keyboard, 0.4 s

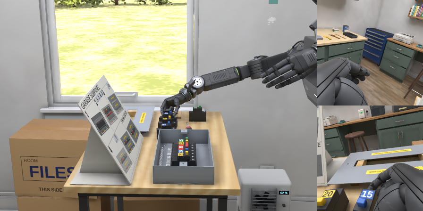R 34 562 1823, -20 62 -76, -97 0 25, 21, tips 13 16 104, 14 63 105, 5 36 57, -8 34 51, -17 33 46. L 289 240 1111, -67 59 45, 59 6 80, 81, tips 13 10 103, 18 -89 104, 3 -89 105, -11 -90 102, -24 -88 86. Base. Camera 619, 0 27 96, 100 1 0

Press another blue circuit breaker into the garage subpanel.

R> d1 r52 s3 x15 middle 0 0 -1 ring 0 0 -2 little -1 0 -3
